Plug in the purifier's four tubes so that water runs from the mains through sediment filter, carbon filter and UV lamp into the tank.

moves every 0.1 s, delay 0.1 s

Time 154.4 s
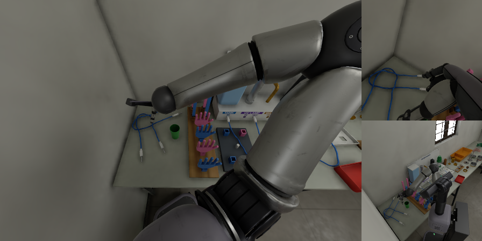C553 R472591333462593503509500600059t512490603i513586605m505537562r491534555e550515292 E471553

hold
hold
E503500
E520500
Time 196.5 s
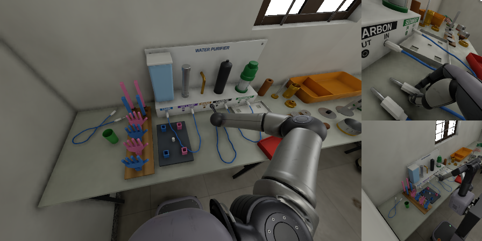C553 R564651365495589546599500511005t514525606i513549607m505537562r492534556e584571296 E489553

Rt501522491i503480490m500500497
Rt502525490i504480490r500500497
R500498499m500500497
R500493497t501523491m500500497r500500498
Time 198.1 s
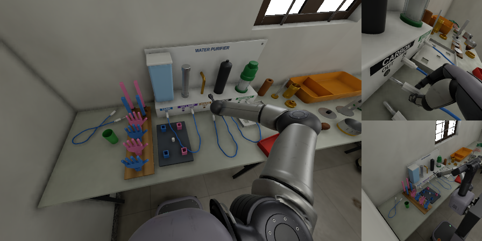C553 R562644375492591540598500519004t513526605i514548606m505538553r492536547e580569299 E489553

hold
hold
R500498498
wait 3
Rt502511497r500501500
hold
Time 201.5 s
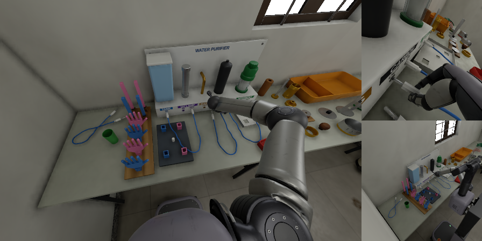C553 R562644379496593536599500512005t514526605i514548606m505538553r492537547e575569303 E489553

hold
R499499500
R499499502t502510497i501491496
R498499504
R498502505502499501500t501509498i500492497m500500501
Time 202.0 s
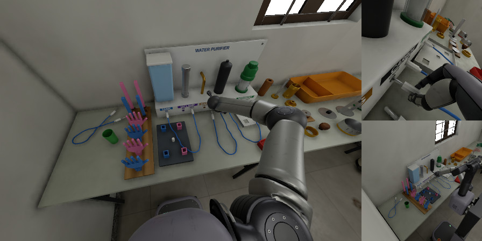C553 R562644380496593536599500512005t514526605i514548606m505538553r492537547e575569303 E489553

R497504504504498501500r500499500
R498507504506496501500r500499501
R498509504507495501500
R498510505507495501500t503510497i502489496
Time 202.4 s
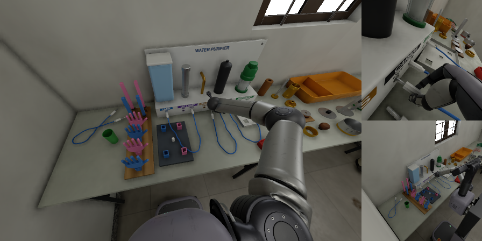C553 R561645382494591540599500514005t513526605i513549606m505538553r492536547e574570304 E489553

R497511504506496501500t503511497i502488496
R498506502504497501500t502506498i501494498r500500499
Rt498502499i500499500r499500500
R499497498
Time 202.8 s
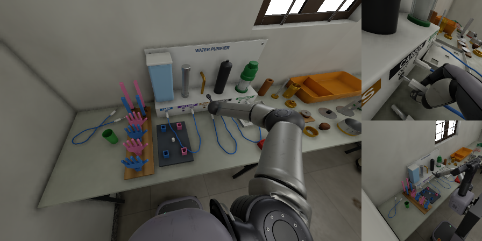C554 R561649383491589545598500519000t515532603i514542604m505538553r492536548e575572303 E489553

R499495498m500499501r500500501
hold
hold
hold
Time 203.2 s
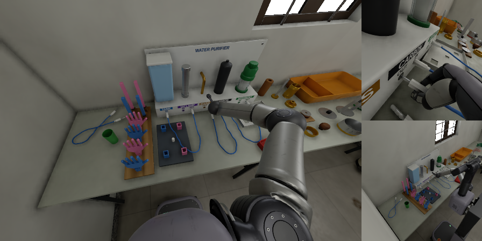C554 R561648383491588546598500519000t513532603i514543604m505537554r491536548e575572303 E489553

hold
R499498499
hold
R499497499
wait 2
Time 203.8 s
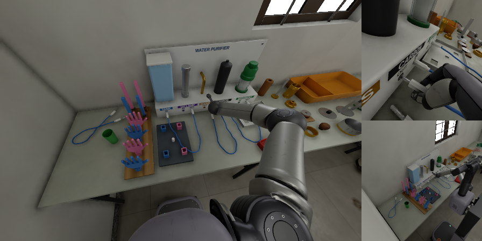C554 R561647383491588546598500519000t513532603i514543604m505537554r492536548e575571303 E489553

hold
Rt501505499i501495498m500500501r500500501
Rt501512496i502488495
R498498502t502520491i504480489
R497498505t503523489i505477487m500501499r500500499
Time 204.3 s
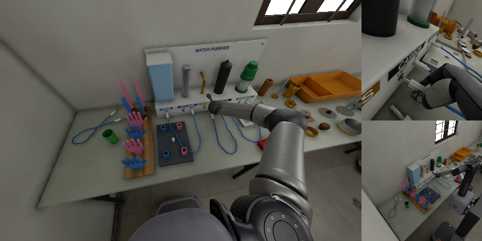C554 R561647383491588546598500519000t513533603i514543604m505537555r492536548e576571302 E489553

R496498508t504527485i506474483
R496498510t506530481i507471478m500501499
R496498511t507534477i508468474m500500499
R495498513t509537473i509465469
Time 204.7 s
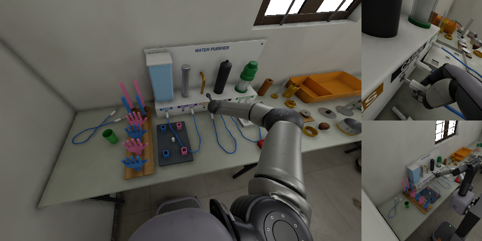C553 R560648384491589545598500519000t511535602i515541603m505538553r492536547e574572304 E489553

R495497512t510539468i510463464
R495497511t511539468
R495497511
R495497513t512538470
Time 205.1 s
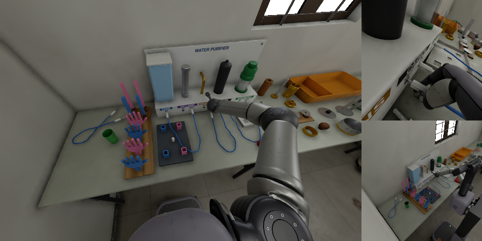C553 R560648387491589545598500519000t508537601i515540603m506539552r491536547e572572306 E489553

R494496514
R494496516i510464465
R494496516
R494496514
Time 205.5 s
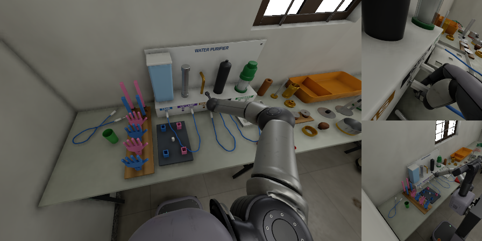C553 R559648389491589545598500519000t508537601i515540602m505539552r491536547e570573307 E489553

R495496511
R495496513
hold
R495496512501499500500
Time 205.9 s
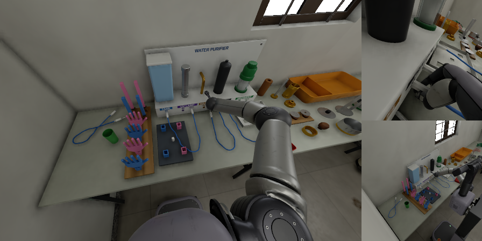C553 R559648391491589546598500518000t508537601i515540602m505539551r491536547e568574308 E489553

R496496508
R497496503502499500500
R498496498502499500500
R499496495502499500500
